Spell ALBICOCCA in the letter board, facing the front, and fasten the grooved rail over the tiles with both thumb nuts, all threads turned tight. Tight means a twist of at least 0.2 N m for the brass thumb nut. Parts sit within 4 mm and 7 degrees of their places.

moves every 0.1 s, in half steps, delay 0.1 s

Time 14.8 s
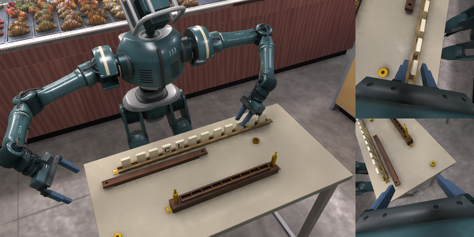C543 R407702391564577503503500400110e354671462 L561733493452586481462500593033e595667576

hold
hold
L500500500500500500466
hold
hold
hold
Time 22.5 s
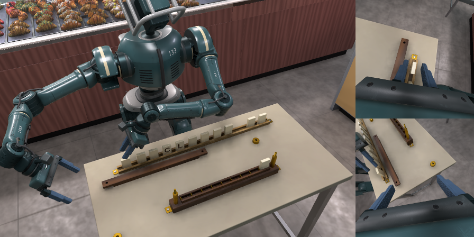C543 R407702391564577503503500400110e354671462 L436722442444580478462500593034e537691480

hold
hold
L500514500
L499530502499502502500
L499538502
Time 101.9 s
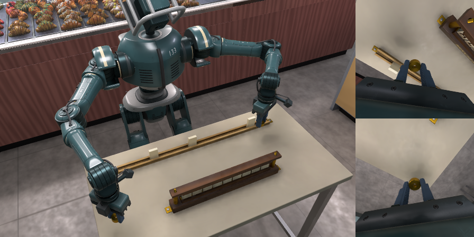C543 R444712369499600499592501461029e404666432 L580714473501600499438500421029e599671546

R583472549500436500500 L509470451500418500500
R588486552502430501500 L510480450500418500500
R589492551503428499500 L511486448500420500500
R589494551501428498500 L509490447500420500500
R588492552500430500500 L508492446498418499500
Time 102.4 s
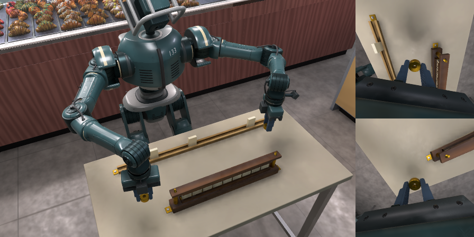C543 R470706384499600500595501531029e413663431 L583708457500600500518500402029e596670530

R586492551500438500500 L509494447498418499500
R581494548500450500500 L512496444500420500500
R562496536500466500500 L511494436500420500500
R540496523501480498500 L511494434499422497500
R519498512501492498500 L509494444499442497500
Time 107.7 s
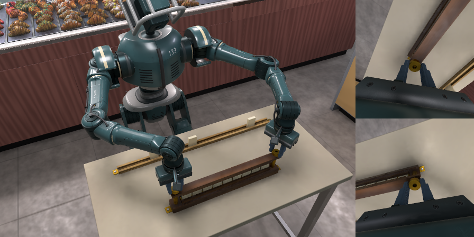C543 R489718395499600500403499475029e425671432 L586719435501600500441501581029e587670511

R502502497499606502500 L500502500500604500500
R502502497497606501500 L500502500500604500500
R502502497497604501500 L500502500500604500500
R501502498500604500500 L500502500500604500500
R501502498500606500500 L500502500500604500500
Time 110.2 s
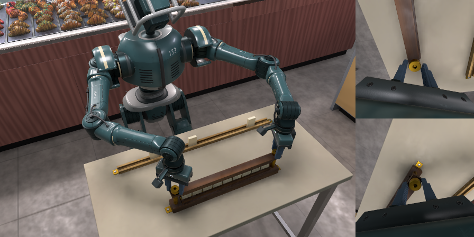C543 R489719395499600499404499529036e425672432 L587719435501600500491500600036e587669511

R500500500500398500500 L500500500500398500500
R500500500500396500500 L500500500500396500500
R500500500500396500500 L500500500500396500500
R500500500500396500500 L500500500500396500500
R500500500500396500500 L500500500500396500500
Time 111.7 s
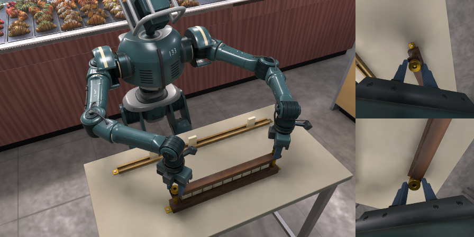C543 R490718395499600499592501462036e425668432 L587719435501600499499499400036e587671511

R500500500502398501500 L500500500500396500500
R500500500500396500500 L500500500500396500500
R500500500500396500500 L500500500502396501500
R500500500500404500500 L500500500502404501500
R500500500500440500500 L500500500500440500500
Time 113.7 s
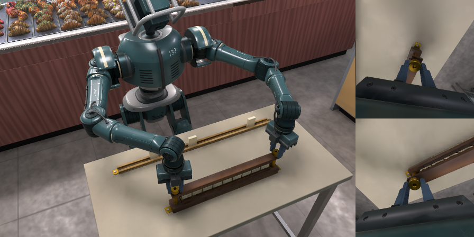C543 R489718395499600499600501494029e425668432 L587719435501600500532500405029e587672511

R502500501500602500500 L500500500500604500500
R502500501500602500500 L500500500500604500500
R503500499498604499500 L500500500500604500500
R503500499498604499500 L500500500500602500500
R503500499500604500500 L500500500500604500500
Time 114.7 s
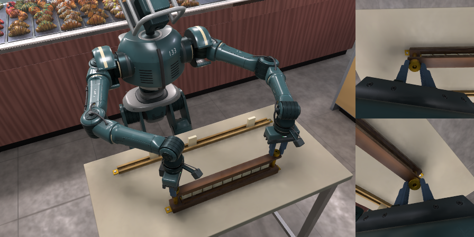C543 R489719395499600500457499410029e424670432 L586719435501600500400501506029e587670511

R504500498497604501500 L502500501500604500500
R504500498497602501500 L502500501500602500500
R502500497497604501500 L502500501500604500500
R502500497497604501500 L502500501500604500500
R502500497497604501500 L502500501500604500500
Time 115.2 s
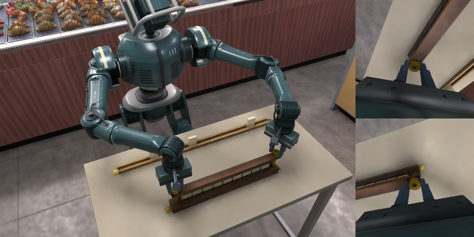C543 R489719396499600500401499486029e425671432 L586719435501600500450501586029e587670511

R502500497497604501500 L502500501500604500500
R502500497499604502500 L502500501500604500500
R500500496499604502500e509510501 L502500501500604500500
R500500496499604502500 L503500499500602500500
R500500496499604502500 L501500498500604500500
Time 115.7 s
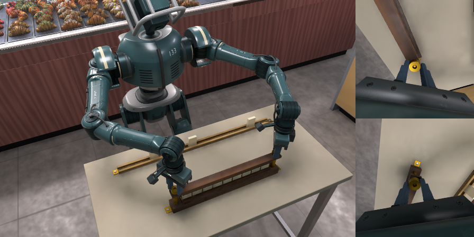C543 R489719396499600499433500574029e425673432 L586719435501600500544500590029e587669511

R499500497499604502500 L503500499500604500500
R499500497500596500500 L503500499500596500500
R499500497500560500500 L503500499500558500500
L501500498500520500500
hold
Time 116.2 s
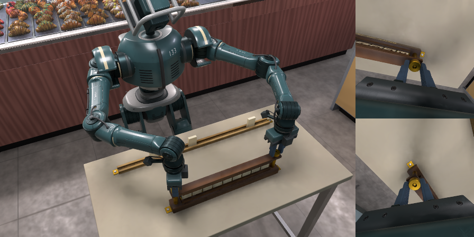C543 R490719395499600499502501600029e425674433 L586719435501600500593500536029e587669511

L501500498500500500500
hold
R499500497500500500510 L501500498500500500510
R499500497500500500507 L501500498500498500507
L500500500
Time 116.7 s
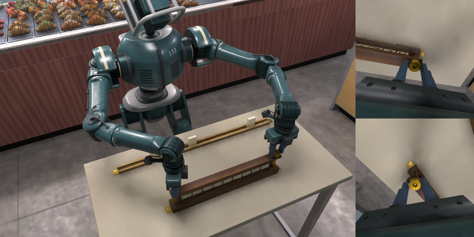C543 R489719395499600499503501600038e425674433 L587719435501600500594500535036e587669511

hold
R502498501500492500500 L500500500500494500500
R502500501500456500500 L500500500500456500500
R500500500499418502500 L500500500500418500500
R500500500500400500500 L500500500500400500500
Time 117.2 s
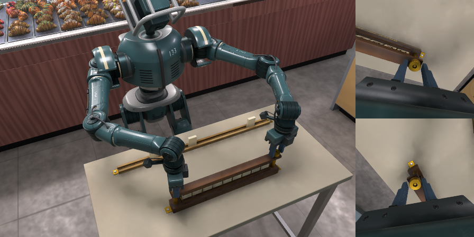C543 R490719395499600499480501598036e425674433 L587719435501600500583500555036e587669511

R500500500500396500500 L500500500500396500500
R498500499500396500500 L500500500500396500500
R500500500500396500500 L500500500500396500500e501498503
R500500500500398500500 L500500500500396500500
R500500500500398500500 L500500500500398500500
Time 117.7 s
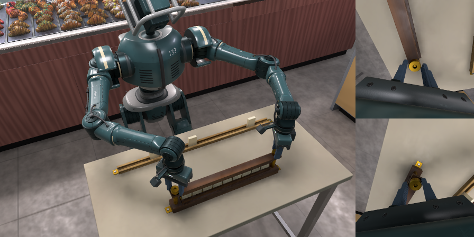C543 R490719395499600499404499529036e425672432 L587719435501600500491500600036e587669511

R500500500500396500500 L500502500500396500500
R500500500500396500500 L500500500500396500500
R500500500500396500500 L500500500500396500500
R500500500500396500500 L500500500500396500500
R500500500500396500500 L500500500500398500500
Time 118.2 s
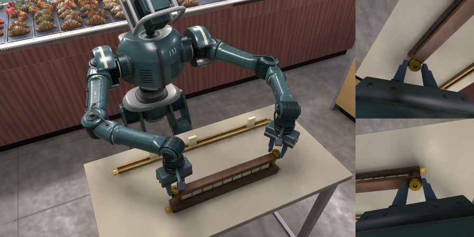C543 R490719395499600499423499437036e425670432 L587719435501600500412501548036e587670511

R500500500500396500500 L500500500500398500500
R500500500500398500500 L500500500500396500500
R500500500500398500500 L500500500500396500500
R500500500500396500500 L500500500500396500500
R500500500500396500500 L500500500500396500500
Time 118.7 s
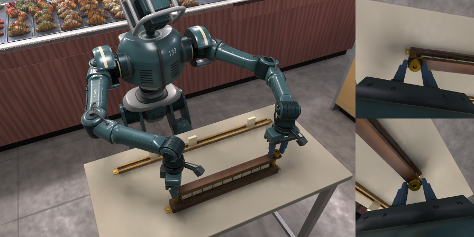C543 R490719395499600499510499400036e425669432 L587719435501600500412500453036e587671511

R500500500500396500500 L500500500500398500500
R500500500500396500500 L500500500500398500500
R500500500500396500500 L500500500500396500500
R500500500500396500500 L500500500500396500500
R500500500502398501500 L500500500500396500500e500498500
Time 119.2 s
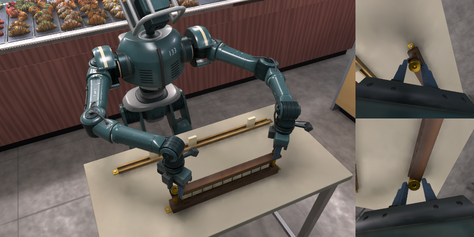C543 R490719395499600499583500444036e425669432 L587719435501600499479500402036e587672511

R499500502502396501500 L500500500500396500500
R500500500500396500500 L500500500500396500500
R498500499500398500500 L500500500500396500500
R500500500500398500500 L500500500500396500500
R500500500500404500500 L499500502500404500500
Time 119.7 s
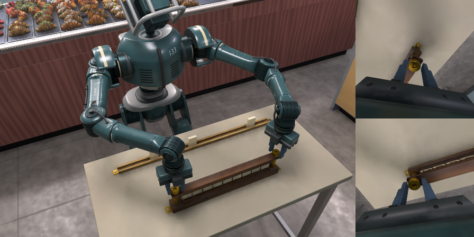C543 R489719395499600499593501538036e425668432 L587719435501600499570499429036e587672511

R500500500500438500500 L500500500500440500500
hold
hold
R500500500500500500481 L500500500499500502481
hold
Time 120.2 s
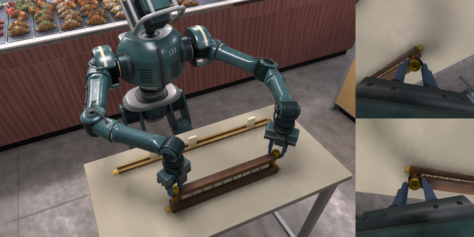C543 R489719395499600499572501569036e425667432 L587719435501600499591499459032e587673511

hold
hold
R500500500500508500500 L502500501501508498500
R500500500500544500500 L502500501501544498500
R500500500500582500500 L502500501500582500500
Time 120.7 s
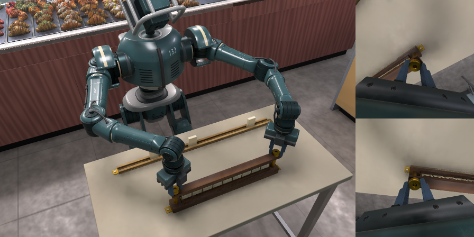C543 R489719395499600499581501558029e425667432 L586719435501600499584499446029e587673511

R500500500500600500500 L502500501500600500500
R500500500500604500500 L502500501500602500500
R502500501500604500500 L502500501500604500500
R502500501500604500500 L502500501500604500500
R502500501500604500500 L500500500500604500500
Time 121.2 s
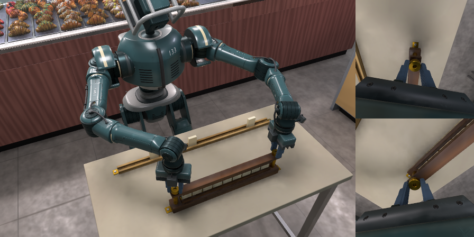C543 R489719395499600499597501475029e424668432 L586719435500600500514500401029e587672511

R502500501500604500500 L500500500500604500500
R503500499500602500500 L500500500500604500500
R503500499499604502500 L500500500500604500500
R503500499499604502500 L500500500500604500500
R503500499500604500500 L500500500500604500500
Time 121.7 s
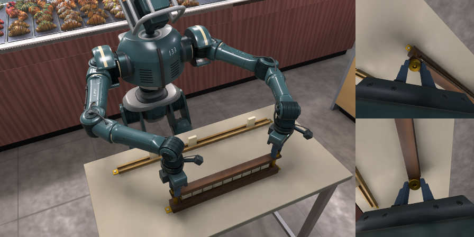C543 R489719395499600499533500406029e424669432 L586719435500600500425500434029e587671511

R503500499498604499500 L500500500500604500500
R504500498498604499500 L500500500500604500500
R504500498498604499500 L500500500500604500500
R504500498498604499500e504512500 L500500500500602500500
R504500498498604499500 L500500500500604500500
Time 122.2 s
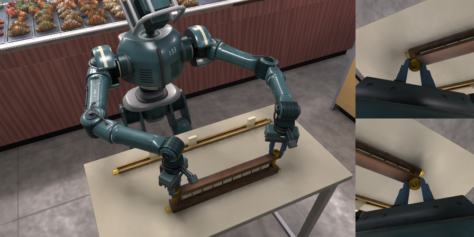C543 R489719395499600500432499426029e425670432 L586719435501600500406501534029e587670511

R504500498498604499500 L500500500500604500500
R504500498498602499500 L500500500500604500500
R502500497497604501500 L500500500500604500500
R502500497497604501500 L500500500500604500500
R502500497497604501500 L500500500500604500500
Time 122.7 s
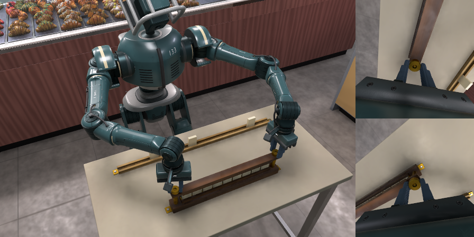C543 R489719396499600500401499515029e425672432 L587719435501600500477500597029e587670511

R502500497499604502500 L500500500500604500500
R502500497499604502500 L500500500500604500500
R500500496499604502500 L500500500500604500500
R500500496499602502500 L500500500500602500500
R499500497499604502500 L500500500500604500500
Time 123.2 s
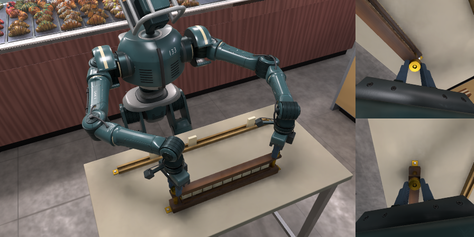C543 R489719395499600499457500590029e425673433 L587719435501600500568500574029e587669511

R499500497499598502500 L500500500500598500500
R499500497500560500500 L500500500500560500500
R501498498500522500500 L500500500500520500500
hold
hold
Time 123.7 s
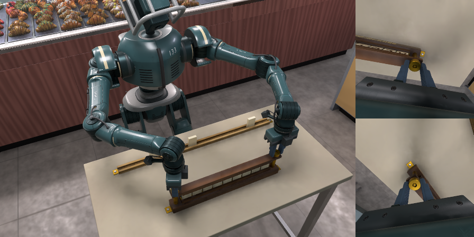C543 R489719395499600499504501600029e425674433 L586720435501600499594499535029e588669511

R499498497500498500510 L500500500500500500510
R499498497500498500507 L500500500500500500507
R500500500
hold
R502500501500492500500 L500500500500492500500
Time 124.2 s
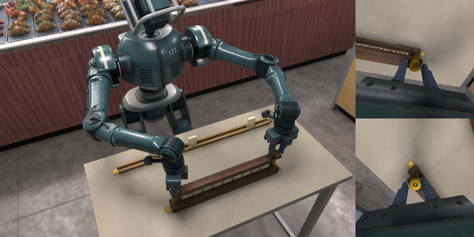C543 R489719395499600499503501600036e425674433 L586720435501600499594499535036e588669511

R500500500500456500500 L500500500500456500500
R500500500500418500500 L500500500500418500500
R500500500500400500500 L500500500500400500500
R500500500500396500500 L500500500500398500500
R500500500500396500500 L500500500500396500500
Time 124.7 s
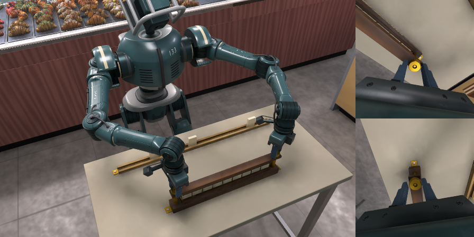C543 R490719395499600499445500583036e425673433 L587719435501600500556500583036e587669511

R500500500500396500500 L500500500499396502500
R500500500500396500500 L500500500499396502500e502496501
R500500500500396500500 L500500500500396500500
R500500500500398500500 L500500500500396500500
R500500500500398500500 L500500500500396500500
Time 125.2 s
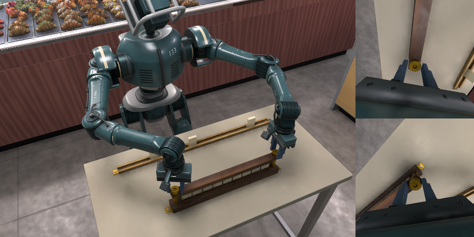C543 R490719395499600499400499490036e425671432 L586720435501600499453501588036e588669511

R500500500500396500500 L502500501500398500500
R500500500500396500500 L500500500500396500500
R500500500500396500500 L500500500500396500500
R500500500500396500500 L500500500500396500500
R498500499500396500500 L500500500500396500500
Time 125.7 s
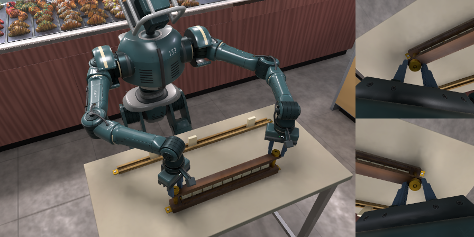C543 R490719395499600499453498412036e425670432 L587720435501600500401501510036e587670511

R500500500500398500500 L500500500500398500500
R500500500500396500500 L500500500500396500500
R500500500500396500500 L500500500500396500500
R500500500500396500500 L500500500500396500500
R500500500500396500500 L500500500500396500500
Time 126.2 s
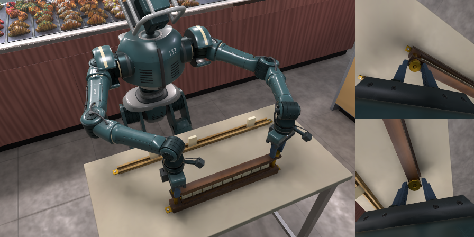C543 R490719395499600499547499412036e424669432 L587719435501600500436500423036e587671511

R500500500502398501500 L500500500500398500500
R500500500502396501500 L500500500500396500500
R500500500500396500500 L500502500500396500500
R500500500500396500500 L500500500500396500500
R500500500500396500500 L500500500500396500500
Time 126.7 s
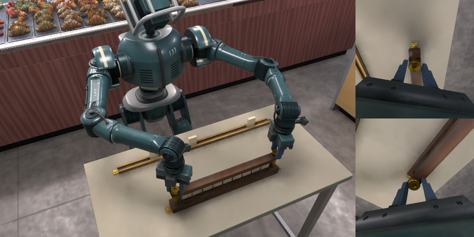C543 R489719395499600499599501490036e425668432 L587720435501600500528499404036e587673511

R500500500500396500500 L500500500500396500500
R500500500500398500500 L500500500500398500500
R500500500500404500500 L500500500500404500500
R500500500500440500500 L500500500500440500500
R500500500500478500500 L500500500500478500500
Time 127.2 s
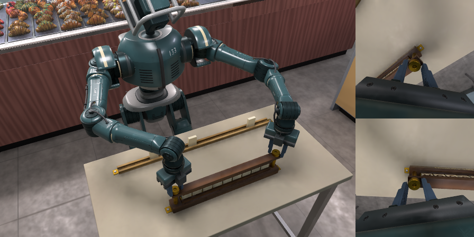C543 R490719395499600499574501568036e424668432 L587720435501600500590499457036e587674510

hold
R500500500500500500481 L500500500500500500481
hold
hold
hold
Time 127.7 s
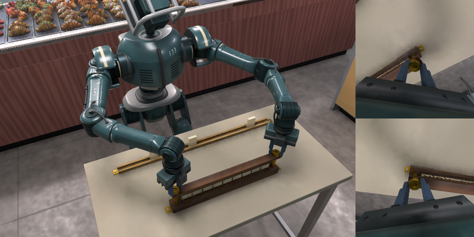C543 R489719395499600499572501569029e424668432 L586720435501600500591499459029e587674510

R500500500500508500500 L500500500500508500500
R500500500500544500500 L500500500500544500500
R500500500500582500500 L500500500500582500500
R500500500500600500500 L500500500500600500500
R502500501500604500500 L500500500500604500500
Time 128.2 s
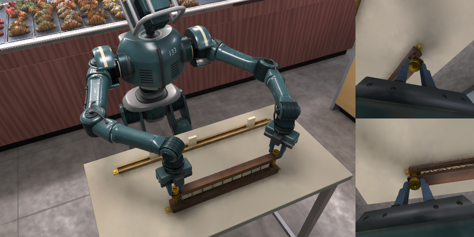C543 R489719395499600499597501524029e424668432 L586720435501600500559499419029e587673511

R502500501500604500500 L500500500500604500500
R502500501500604500500 L500500500500604500500
R502500501500604500500 L500500500500604500500
R502500501500604500500 L500500500500604500500
R503500499500604500500 L500500500500604500500
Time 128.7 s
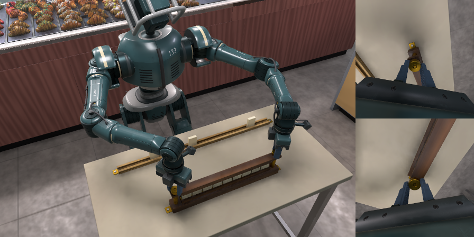C543 R489719395499600499580500440029e424668432 L586720435501600500475500403029e587672511

R503500499500604500500 L500500500500604500500
R503500499500604500500 L500500500500604500500
R503500499500602500500 L500500500500604500500
R503500499500604500500 L500500500500604500500
R504500498500604500500 L500500500500604500500
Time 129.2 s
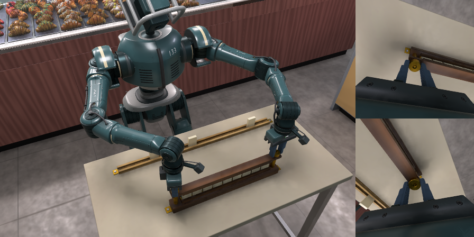C543 R489719395499600499485499401029e424669432 L586720435501600499403500477029e587671511

R504500498500604500500 L500500500500604500500
R504500498498604499500 L500500500500602500500
R504500498498604499500 L500500500500604500500
R504500498498604499500 L500500500500604500500
R502500497497604501500 L502500501500604500500
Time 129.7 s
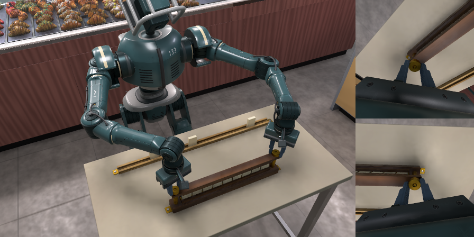C543 R489719396499600500409499458029e425670432 L586720435500600500427501568029e587671511

R502500497497602501500 L502500501500604500500
R502500497497604501500e504508500 L502500501500604500500
R502500497497604501500 L500500500500604500500
R502500497499604502500 L500500500500604500500
R500500496499604502500 L500500500500602500500
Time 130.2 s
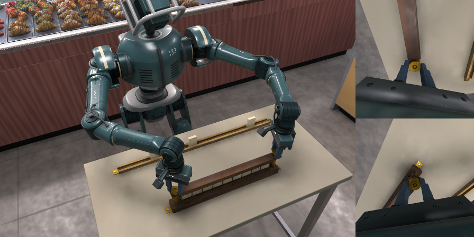C543 R489719396499600499410499543029e425672432 L586720435500600500506500600029e587670511

R500500496499604502500 L500500500500602500500
R500500496499604502500 L500500500500604500500
R499500497499604502500 L500500500500604500500
R499500497500596500500 L500500500500598500500
R501500498500560500500 L500500500500562500500
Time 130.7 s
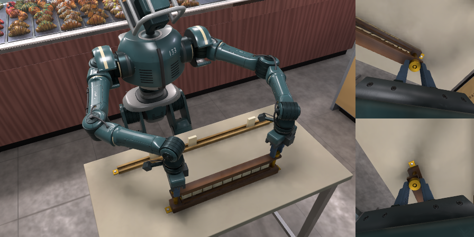C543 R489719395499600499493501600028e425673432 L586720435501600500590499545029e587669511

R501500498500524500500 L501500498500524500500
hold
hold
L500500500498498499510
L500500500498498499509
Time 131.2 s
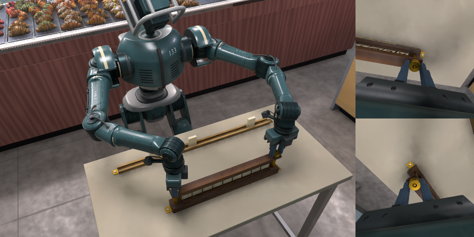C543 R489719395499600499502501600027e425673433 L586720435501600500594499535027e587669511

hold
L501500498500500500500
L501502498500494500500
L500502500500456500500e501492498
L500500500500418500500
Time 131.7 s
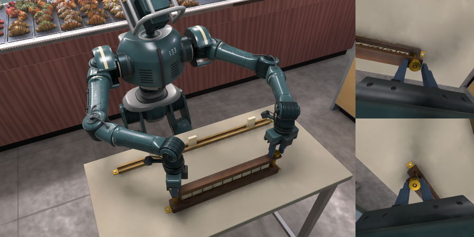C543 R489719395499600499502501600027e425674433 L586720435501600499588499548036e588669511

L502498501499400502500
L500500500499396502500
L500502500502396501500
L500500500502396501500
L500500500500396500500
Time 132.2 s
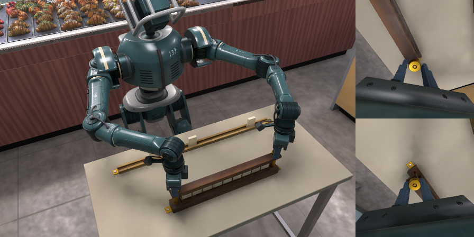C543 R489719395499600499502501600027e425674432 L586720435500600500520500598036e588669511

L500502500500404500500
L500502500500440500500
hold
hold
L501500498500500500481
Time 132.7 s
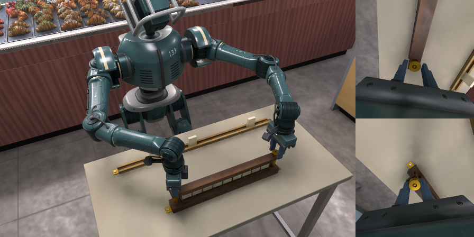C543 R489719395499600499502501600027e425674432 L586720435501600500465501594036e588669511

hold
hold
hold
L500500500500506500500
L500500500500536500500
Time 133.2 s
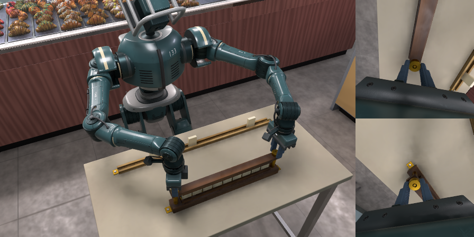C543 R489719395499600499502501600027e425674432 L587720435501600500465500594027e587669511

L500500500500562500500
L500500500500548500500
L498500499500522500500
hold
hold
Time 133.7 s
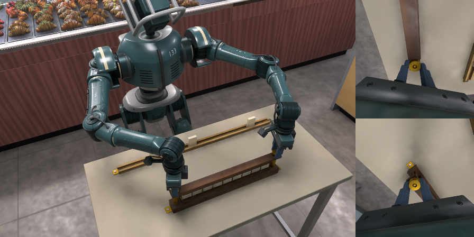C543 R489719395499600499502501600027e425674432 L587720435501600500494500600028e588669511

hold
hold
R501500498500500500523 L500500500500504500522
hold
hold
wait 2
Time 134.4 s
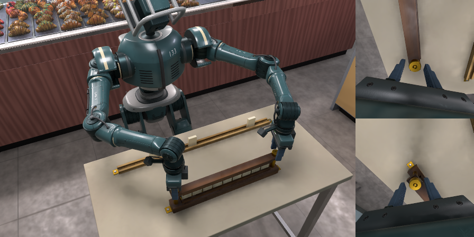C543 R489719395499600499502501600050e426674432 L587720435501600500495500600050e588669511

L500500500
R500488500500500500520 L500488500500500500520
R500468500 L500468500
R496446502 L501446506
R488430509 L503430514
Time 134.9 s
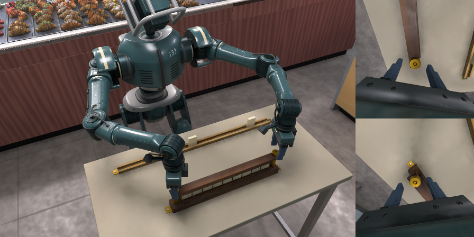C543 R489715395499600499503501600066e426672432 L587715435501600500496500600068e588668511

R470430519 L509430534
R445446532 L514446561
R430462541 L520462578
R426470543 L521470584
R436478538 L518478573
